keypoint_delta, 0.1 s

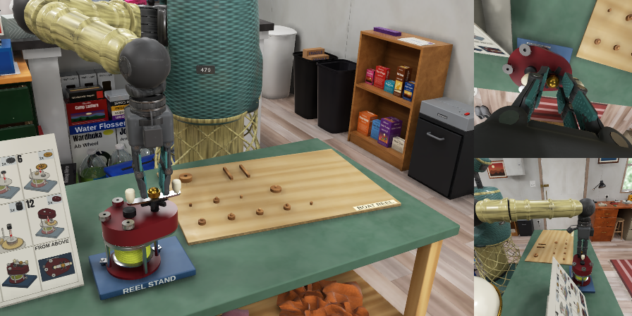R -153 438 822, 0 100 0, 95 0 31, 28. Camera 631, 1 42 91, 100 -2 0

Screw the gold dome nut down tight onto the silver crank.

R500508500499500499500500499
